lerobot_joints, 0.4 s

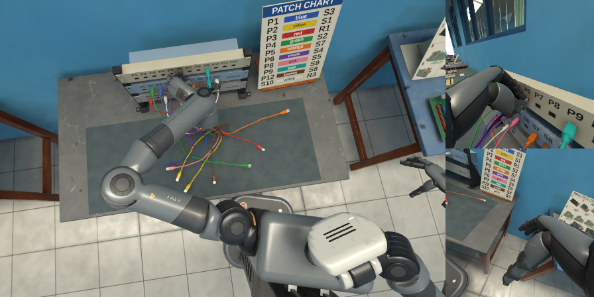R joints -52 50 53 138 97 -70 -4, 310 -420 224, -7 29 -95, 98 18 -2, 96, tips 17 -13 122, 29 106 123, 6 107 125, -18 107 121. L joints 103 103 -112 123 -153 75 -34, 566 449 304, 71 15 -69, -15 -92 -35, 3, tips 18 -36 123, 24 -51 123, 6 -59 125, -14 -42 56. Torso joints 677. Base. Camera 127 240 1196, 21 3 -98, 12 -99 0
{"right_j1.pos": -52.5, "right_j2.pos": 50.3, "right_j3.pos": 52.9, "right_j4.pos": 138.1, "right_j5.pos": 97.0, "right_j6.pos": -69.8, "right_j7.pos": -3.6, "right_grip.pos": 100, "right_thumb_x.pos": 16.9, "right_thumb_y.pos": -12.8, "right_thumb_z.pos": 121.9, "right_index_x.pos": 29.1, "right_index_y.pos": 106.1, "right_index_z.pos": 123.5, "right_middle_x.pos": 5.6, "right_middle_y.pos": 107.1, "right_middle_z.pos": 124.6, "right_ring_x.pos": -18.0, "right_ring_y.pos": 106.9, "right_ring_z.pos": 121.0, "left_j1.pos": 103.3, "left_j2.pos": 103.1, "left_j3.pos": -112.2, "left_j4.pos": 122.6, "left_j5.pos": -153.2, "left_j6.pos": 74.6, "left_j7.pos": -34.0, "left_grip.pos": 3, "left_thumb_x.pos": 17.7, "left_thumb_y.pos": -35.5, "left_thumb_z.pos": 123.5, "left_index_x.pos": 23.9, "left_index_y.pos": -51.4, "left_index_z.pos": 123.4, "left_middle_x.pos": 5.6, "left_middle_y.pos": -58.7, "left_middle_z.pos": 124.5, "left_ring_x.pos": -13.5, "left_ring_y.pos": -42.5, "left_ring_z.pos": 56.2, "t1.pos": 677.4, "forward.pos": 0.0, "left.pos": 0.0, "turn_left.pos": 0.0}

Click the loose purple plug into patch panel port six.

{"right_j1.pos": -52.5, "right_j2.pos": 50.3, "right_j3.pos": 52.9, "right_j4.pos": 138.1, "right_j5.pos": 97.0, "right_j6.pos": -69.8, "right_j7.pos": -3.6, "right_grip.pos": 100, "right_thumb_x.pos": 16.8, "right_thumb_y.pos": -12.7, "right_thumb_z.pos": 121.9, "right_index_x.pos": 29.1, "right_index_y.pos": 105.9, "right_index_z.pos": 123.5, "right_middle_x.pos": 5.6, "right_middle_y.pos": 107.0, "right_middle_z.pos": 124.6, "right_ring_x.pos": -18.0, "right_ring_y.pos": 106.8, "right_ring_z.pos": 121.1, "left_j1.pos": 103.2, "left_j2.pos": 102.5, "left_j3.pos": -112.1, "left_j4.pos": 121.9, "left_j5.pos": -153.0, "left_j6.pos": 74.3, "left_j7.pos": -34.0, "left_grip.pos": 0, "left_thumb_x.pos": 16.7, "left_thumb_y.pos": -41.7, "left_thumb_z.pos": 121.6, "left_index_x.pos": 24.0, "left_index_y.pos": -51.3, "left_index_z.pos": 123.4, "left_middle_x.pos": 5.6, "left_middle_y.pos": -52.6, "left_middle_z.pos": 122.2, "left_ring_x.pos": -13.4, "left_ring_y.pos": -42.3, "left_ring_z.pos": 56.4, "t1.pos": 677.4, "forward.pos": 0.1, "left.pos": 0.0, "turn_left.pos": 0.0}
